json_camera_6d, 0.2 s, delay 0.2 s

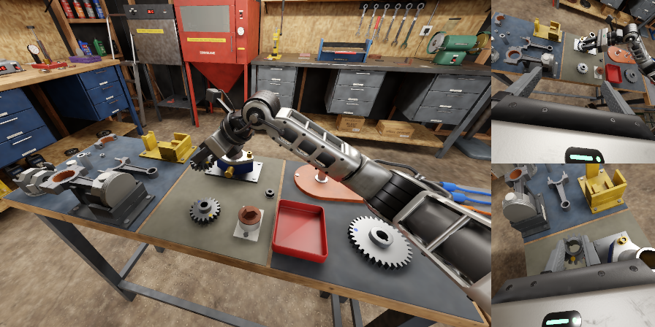R -114 -23 485, -69 37 63, 37 -57 74, 31. L -295 -26 144, 32 5 95, 94 12 -33, 110. Base. Head -9 37. Camera 394, 0 -80 -60
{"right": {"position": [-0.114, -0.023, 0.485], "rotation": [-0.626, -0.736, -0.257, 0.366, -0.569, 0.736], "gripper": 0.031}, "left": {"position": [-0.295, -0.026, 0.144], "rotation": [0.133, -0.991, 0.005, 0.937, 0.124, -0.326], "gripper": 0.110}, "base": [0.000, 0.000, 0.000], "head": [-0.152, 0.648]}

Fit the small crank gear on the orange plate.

{"right": {"position": [-0.039, -0.036, 0.477], "rotation": [-0.451, -0.891, -0.048, 0.747, -0.406, 0.526], "gripper": 0.022}, "left": {"position": [-0.295, -0.026, 0.144], "rotation": [0.133, -0.991, 0.005, 0.938, 0.124, -0.325], "gripper": 0.110}, "base": [0.000, 0.000, 0.000], "head": [-0.149, 0.649]}
